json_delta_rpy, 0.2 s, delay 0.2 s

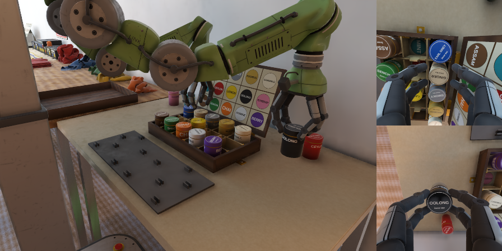R 410 -424 938, 0 -1 -100, -1 100 -1, 34, tips 19 -25 146, 18 25 146, -18 24 146, -18 -24 146. L 461 -8 887, 0 0 -100, 100 5 0, 47, tips 19 32 146, 18 -31 146, -18 -31 146, -18 32 146. Base. Camera -156 -707 1189, 58 71 -39, 78 -63 1

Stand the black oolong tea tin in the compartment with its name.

{"right": {"position": {"x": 10.1, "y": 46.5, "z": 0.3}, "grip": 0.15}, "left": {"position": {"x": 1.4, "y": 47.8, "z": 1.2}, "rotation": {"roll": -0.2, "pitch": 0.0, "yaw": 6.9}, "grip": 0.39}}
